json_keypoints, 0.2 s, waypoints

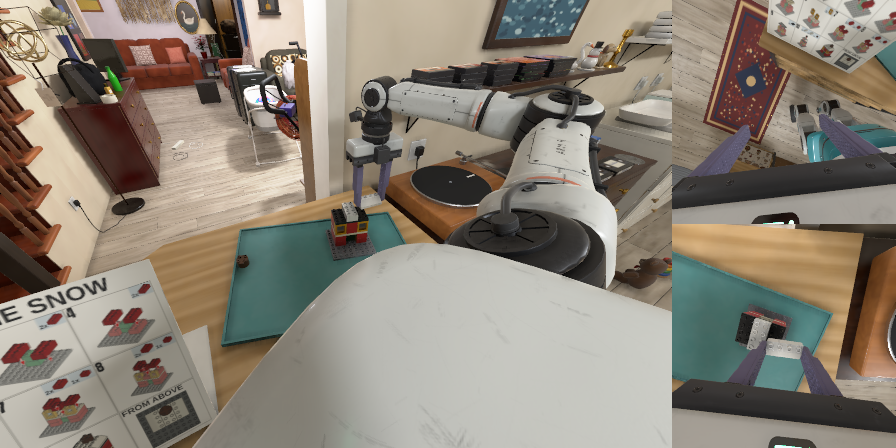R 312 -608 152, 0 0 -100, -61 -79 0, 62. L 269 258 382, 0 0 -100, 0 -100 0, 128. Base. Head -60 40. Camera 112 -74 533, 38 -66 -65, -87 -50 0
{"right": {"points": [312.3, -607.6, 271.8, 337.2, -575.3, 151.7, 286.7, -640.3, 152.0]}, "left": {"points": [268.5, 258.5, 502.3, 268.6, 184.5, 382.3, 268.6, 332.5, 382.3]}, "base": [0.0, 0.0, 0.000], "head": [-1.051, 0.701]}

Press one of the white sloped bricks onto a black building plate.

{"right": {"points": [334.5, -588.0, 278.1, 370.5, -583.3, 158.1, 298.8, -592.7, 158.0]}, "left": {"points": [267.9, 259.6, 502.2, 267.9, 185.6, 382.2, 267.9, 333.6, 382.2]}, "base": [-0.6, 0.0, 0.000], "head": [-1.049, 0.701]}
